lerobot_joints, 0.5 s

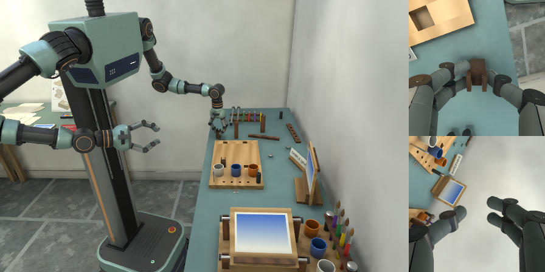R joints -55 62 135 -156 -12 159, 344 -182 310, 70 69 -19, -23 47 85, 26, tips 0 -22 146, 12 21 147, -12 21 147. L joints -5 25 94 25 -88 -5, 387 376 48, 0 0 -100, -99 11 0, 17, tips 0 18 145, 12 -17 146, -12 -16 147. Torso joints 865. Base. Camera 843 -909 767, -34 81 -48, 93 36 -6
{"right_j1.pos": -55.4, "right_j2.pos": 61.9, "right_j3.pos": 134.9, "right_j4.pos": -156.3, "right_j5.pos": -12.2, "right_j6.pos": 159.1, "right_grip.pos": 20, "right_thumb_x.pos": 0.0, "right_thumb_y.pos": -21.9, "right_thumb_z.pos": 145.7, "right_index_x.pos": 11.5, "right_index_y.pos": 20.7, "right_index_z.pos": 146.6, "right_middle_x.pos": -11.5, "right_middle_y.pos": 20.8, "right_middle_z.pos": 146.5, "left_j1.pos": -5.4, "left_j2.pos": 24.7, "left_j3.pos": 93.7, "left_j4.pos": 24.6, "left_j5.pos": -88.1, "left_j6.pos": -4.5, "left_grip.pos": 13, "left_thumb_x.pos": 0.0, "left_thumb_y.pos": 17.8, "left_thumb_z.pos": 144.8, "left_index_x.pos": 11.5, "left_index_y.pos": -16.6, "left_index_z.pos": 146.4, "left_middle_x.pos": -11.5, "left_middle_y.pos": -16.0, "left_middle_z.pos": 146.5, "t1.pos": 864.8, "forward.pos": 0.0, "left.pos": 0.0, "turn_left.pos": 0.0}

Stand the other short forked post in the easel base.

{"right_j1.pos": -55.3, "right_j2.pos": 62.0, "right_j3.pos": 134.8, "right_j4.pos": -156.2, "right_j5.pos": -12.3, "right_j6.pos": 159.1, "right_grip.pos": 21, "right_thumb_x.pos": 0.0, "right_thumb_y.pos": -22.0, "right_thumb_z.pos": 146.0, "right_index_x.pos": 11.5, "right_index_y.pos": 21.0, "right_index_z.pos": 146.7, "right_middle_x.pos": -11.5, "right_middle_y.pos": 21.1, "right_middle_z.pos": 146.6, "left_j1.pos": -1.1, "left_j2.pos": 20.4, "left_j3.pos": 96.8, "left_j4.pos": 21.0, "left_j5.pos": -94.6, "left_j6.pos": 4.1, "left_grip.pos": 1, "left_thumb_x.pos": 0.0, "left_thumb_y.pos": -0.6, "left_thumb_z.pos": 137.5, "left_index_x.pos": 11.5, "left_index_y.pos": -2.5, "left_index_z.pos": 141.2, "left_middle_x.pos": -11.5, "left_middle_y.pos": 0.1, "left_middle_z.pos": 140.4, "t1.pos": 864.7, "forward.pos": 0.2, "left.pos": -0.1, "turn_left.pos": 0.0}
